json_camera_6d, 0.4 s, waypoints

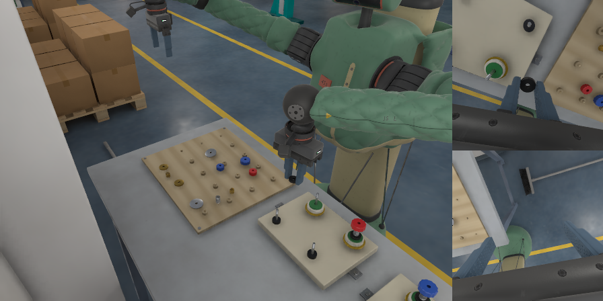R -226 -361 1195, 3 81 59, -51 -49 70, 110. L 173 67 867, 2 81 59, -70 -40 58, 24. Camera 1497, -3 -81 -59
{"right": {"position": [-0.226, -0.361, 1.195], "rotation": [-0.857, 0.323, -0.401, -0.514, -0.491, 0.703], "gripper": 0.110}, "left": {"position": [0.173, 0.067, 0.867], "rotation": [-0.711, 0.428, -0.559, -0.703, -0.405, 0.584], "gripper": 0.024}}

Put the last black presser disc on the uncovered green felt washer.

{"right": {"position": [-0.225, -0.361, 1.195], "rotation": [-0.857, 0.325, -0.401, -0.515, -0.491, 0.703], "gripper": 0.110}, "left": {"position": [0.228, 0.087, 0.834], "rotation": [-0.695, 0.439, -0.570, -0.718, -0.391, 0.575], "gripper": 0.020}}
